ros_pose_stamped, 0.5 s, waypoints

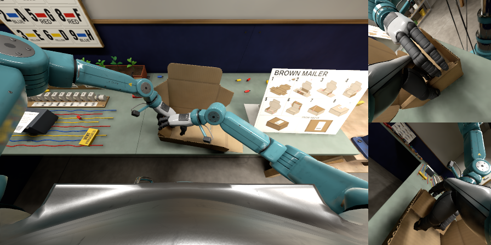R 368 59 75, 6 37 -93, 12 92 37, 88, tips 15 -5 124, 22 98 126, 4 99 125. L 421 84 43, 1 12 -99, 17 98 12, 37, tips 16 -20 124, 21 -71 125, 4 -73 126. Base. Head 0 57. Camera 95 0 565, 54 0 -84, 0 -100 0
right_pose: {position: {x: 0.3680, y: 0.0589, z: 0.0745}, orientation: {x: 0.066, y: 0.979, z: 0.190, w: 0.020}}
right_gripper: {position: 0.0881}
right_thumb: {thumb_x: 0.0150, thumb_y: -0.0047, thumb_z: 0.1241}
right_index: {index_x: 0.0215, index_y: 0.0982, index_z: 0.1255}
right_middle: {middle_x: 0.0039, middle_y: 0.0986, middle_z: 0.1254}
left_pose: {position: {x: 0.4213, y: 0.0839, z: 0.0435}, orientation: {x: 0.084, y: 0.995, z: 0.061, w: 0.002}}
left_gripper: {position: 0.0370}
left_thumb: {thumb_x: 0.0157, thumb_y: -0.0199, thumb_z: 0.1243}
left_index: {index_x: 0.0212, index_y: -0.0707, index_z: 0.1253}
left_middle: {middle_x: 0.0044, middle_y: -0.0731, middle_z: 0.1258}
base: {forward: 0.0000, left: 0.0000, turn_left: 0.000}
head: {pan: 0.001, tilt: 0.999}

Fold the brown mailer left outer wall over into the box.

right_pose: {position: {x: 0.3670, y: 0.0524, z: 0.0571}, orientation: {x: 0.065, y: 0.979, z: 0.190, w: 0.021}}
right_gripper: {position: 0.0774}
right_thumb: {thumb_x: 0.0150, thumb_y: -0.0049, thumb_z: 0.1245}
right_index: {index_x: 0.0206, index_y: 0.0984, index_z: 0.1251}
right_middle: {middle_x: 0.0037, middle_y: 0.0984, middle_z: 0.1253}
left_pose: {position: {x: 0.4227, y: 0.0841, z: 0.0432}, orientation: {x: 0.083, y: 0.995, z: 0.063, w: 0.003}}
left_gripper: {position: 0.0212}
left_thumb: {thumb_x: 0.0174, thumb_y: -0.0297, thumb_z: 0.1225}
left_index: {index_x: 0.0210, index_y: -0.0655, index_z: 0.1245}
left_middle: {middle_x: 0.0044, middle_y: -0.0686, middle_z: 0.1243}
base: {forward: 0.0001, left: 0.0000, turn_left: 0.000}
